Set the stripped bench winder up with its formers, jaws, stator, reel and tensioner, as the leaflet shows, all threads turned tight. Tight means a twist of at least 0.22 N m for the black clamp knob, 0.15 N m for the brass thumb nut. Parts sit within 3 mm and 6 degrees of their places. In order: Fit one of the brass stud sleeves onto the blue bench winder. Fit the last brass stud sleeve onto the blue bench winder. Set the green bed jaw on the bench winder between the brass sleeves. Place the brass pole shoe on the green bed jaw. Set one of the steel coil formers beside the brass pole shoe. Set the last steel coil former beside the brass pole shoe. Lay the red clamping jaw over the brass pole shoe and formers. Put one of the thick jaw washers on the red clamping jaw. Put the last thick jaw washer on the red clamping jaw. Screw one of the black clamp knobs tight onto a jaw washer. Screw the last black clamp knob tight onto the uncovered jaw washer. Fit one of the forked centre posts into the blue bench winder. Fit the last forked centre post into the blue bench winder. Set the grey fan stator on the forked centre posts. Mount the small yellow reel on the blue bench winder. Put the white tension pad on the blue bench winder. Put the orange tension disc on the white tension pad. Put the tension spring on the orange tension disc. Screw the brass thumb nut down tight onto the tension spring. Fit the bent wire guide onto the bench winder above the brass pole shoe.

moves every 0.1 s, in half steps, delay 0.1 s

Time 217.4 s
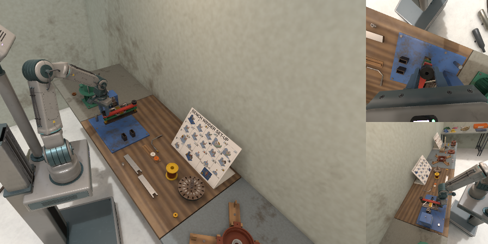C543 R398752528500600500411500545034e358643469

R501500499500500500517
hold
hold
hold
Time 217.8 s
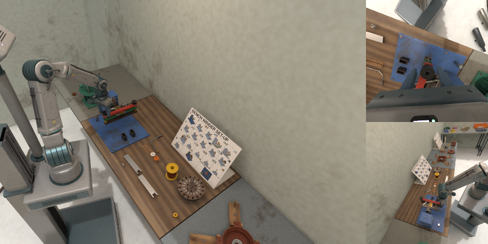C543 R399752528500600500411500546051e358643469

R500500500500486500500
R501500499500446500500
R501498499500412500500
R500498500500396500500
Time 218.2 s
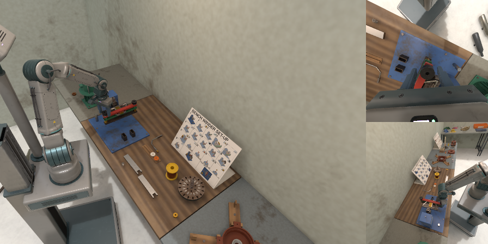C543 R399752528500600500405500530051e359643468

R500500500500394500500
R500500500500394500500
R500500500500394500500
R500498500500394500500e514496494
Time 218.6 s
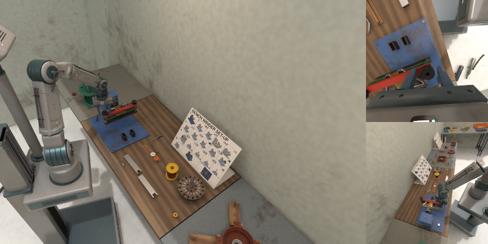C543 R399752528500600500411500455051e365641466

R500500500500394500500
R499500499500392500500
R500500497500394500500
R501500499500394500500
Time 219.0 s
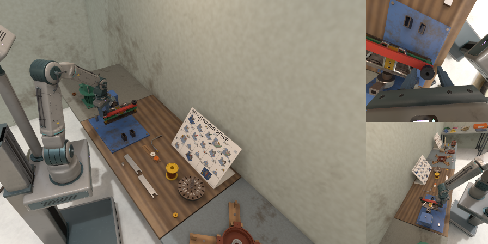C543 R399752528500600500479500402051e369640464

R500500500500394500500
R500500500500394500500
R500498500500394500500
R500500500499394501500
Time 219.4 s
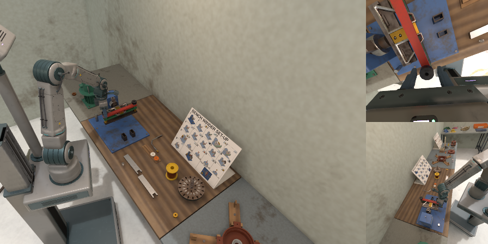C543 R399752528500600500545500411051e372640463

R500500500500392500500e508500500
R500500500500392500500
R499500499500394500500
R501500499500394500500
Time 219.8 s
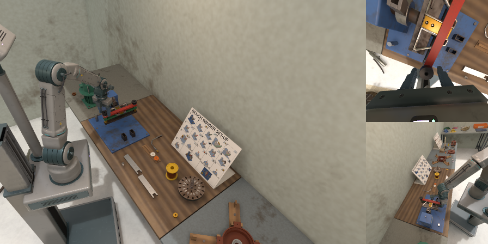C543 R399752528500600500595500469051e375640463

R500500500500394500500
R500500500500394500500
R500500500500394500500
R500500500500394500500
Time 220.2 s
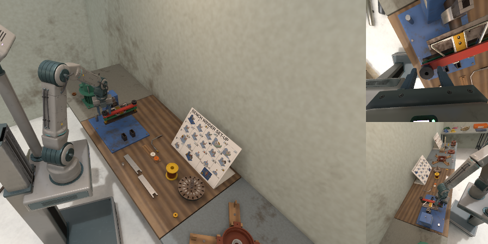C543 R399752528500600500589500545051e378640462

R500498500500394500500e506500497
R500498500500394500500
R500500500500394500500
R501500499500392500500
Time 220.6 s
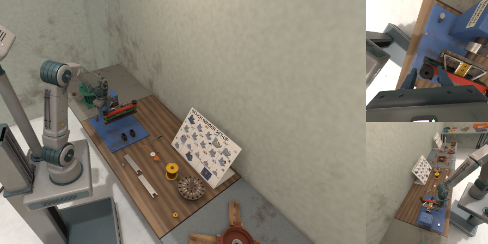C543 R399752528500600500522500598051e380640461

R501500499500392500500
R500500500501394501500
R500500500501394501500
R500500500500394500500
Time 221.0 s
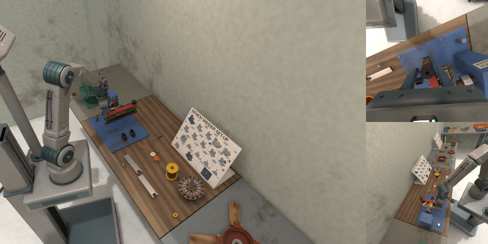C543 R399752528500600500455500589051e383640461

R499500499500406500479e504500499
R500500500500446500500
R500500500500482500500
hold
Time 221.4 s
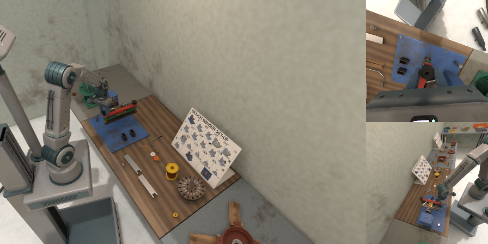C543 R398752528500600500411500546034e384640460

R501500499500514500500
R501500499500554500500
R501500499500590500500
R501500499500604500500
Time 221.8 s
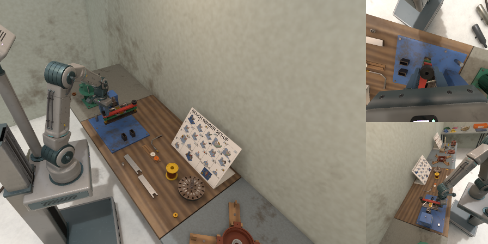C543 R399752528500600500419500559034e384640460

R501500499500606500500
R501500499500608500500
R501500499500608500500
R501500499500606500500
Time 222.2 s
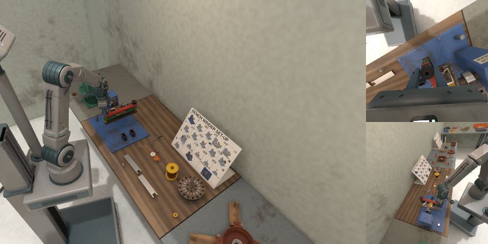C543 R399752528500600500483500599034e382640461

R501500499500606500500
R501500499500606500500
R501500499500608500500e482502507
R503500500500608500500
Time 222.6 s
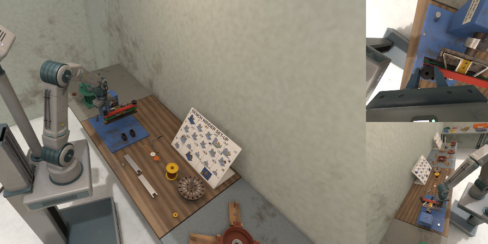C543 R398752528500600500565500576034e378640462

R503500500499606501500
R503500500499606501500
R503500500500606500500
R503500500500608500500
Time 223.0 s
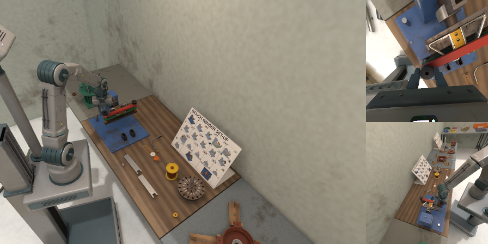C543 R398752528500600500599500517034e376640462

R503500500500608500500
R503500500500606500500
R503500500500606500500
R503500500500606500500e480502509
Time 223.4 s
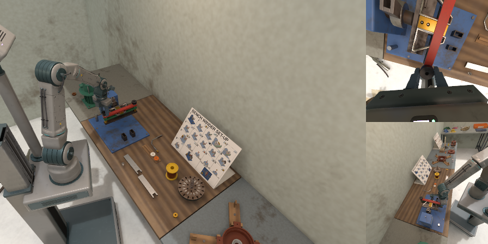C543 R398752528500600500582500442034e374640463

R503500500500608500500
R503500500500608500500
R503500500500606500500
R503500500500606500500
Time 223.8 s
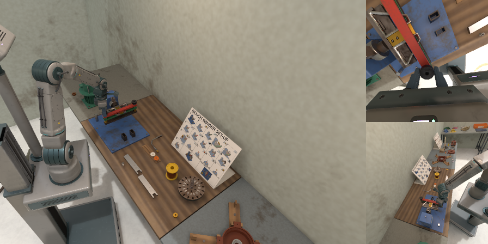C543 R398752528500600500516500401034e370640464

R504500499500606500500
R504500499500608500500
R504500499500608500500
R504500499500606500500e476506510
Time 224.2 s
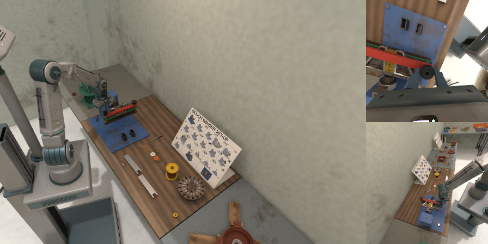C543 R398752528500600500442500418034e367641465

R504500499500606500500
R504500499499606499500
R504500499499608499500
R501500499500608500500
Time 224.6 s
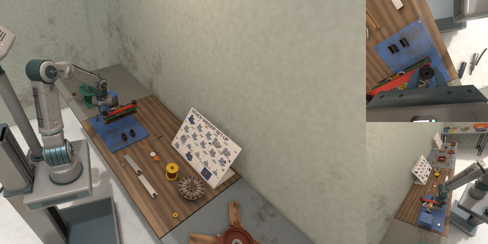C543 R398752528500600500400500493034e361642468

R501500499500594500500e465512516
R501500499500554500500
hold
hold
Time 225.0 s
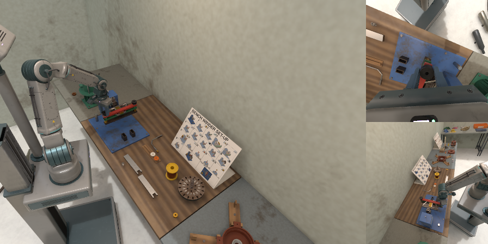C543 R398753528500600500410500544034e356643469

R501500499500500500517
hold
hold
hold
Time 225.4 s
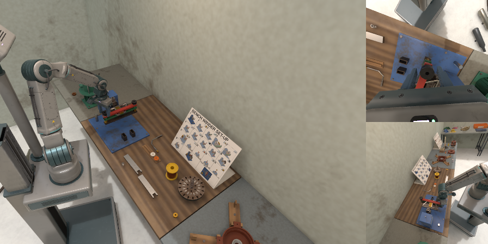C543 R399753528500600500411500546051e356643470

R500500500500498500500
R501500499500468500500
R501500499500426500500
R500500500500402500500
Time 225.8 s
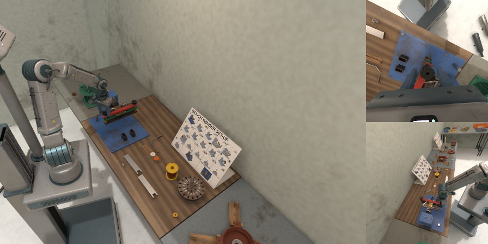C543 R399753528500600500405500530051e357643469

R500500500500394500500
R500500500500394500500
R500498500500394500500
R500498500500394500500
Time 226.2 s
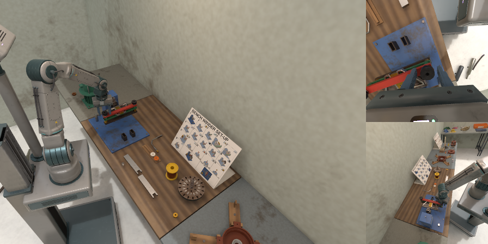C543 R399753528500600500411500455051e363641467

R500500500500394500500
R500500500500394500500e514498497
R501500499500392500500
R500500500499392501500
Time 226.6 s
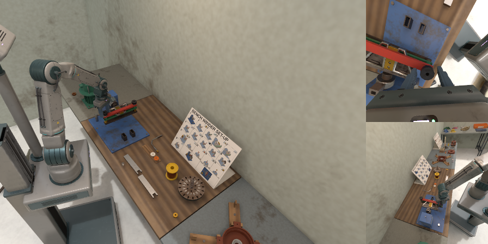C543 R399753528500600500469500405051e367641465

R500500500499394501500
R500500500500394500500
R499500499500394500500
R500498500500394500500
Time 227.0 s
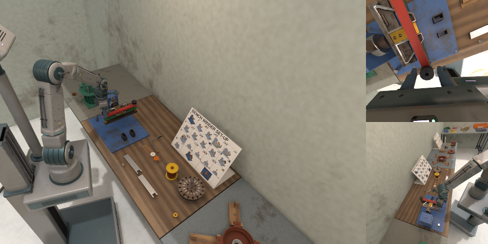C543 R399753528500600500554500416051e372640464

R500498500500394500500
R500500500500394500500e507500496
R501500499500394500500
R500500500500394500500
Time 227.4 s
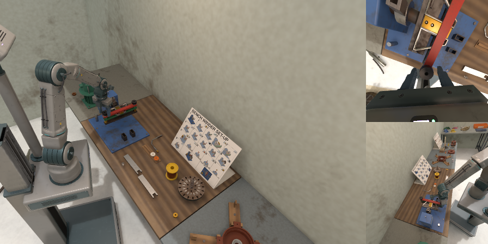C543 R399753528500600500595500469051e374640463

R500500500500394500500
R500500500500392500500
R500500500500392500500
R501500499500394500500
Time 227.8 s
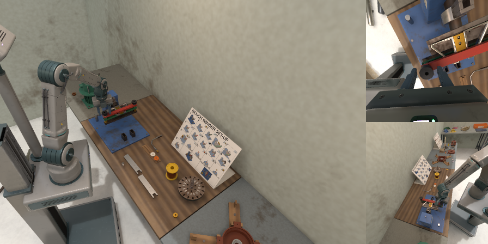C543 R399753528500600500589500545051e377640462

R501500499500394500500
R500500500500394500500
R500500500500394500500e506500500
R500500500500394500500
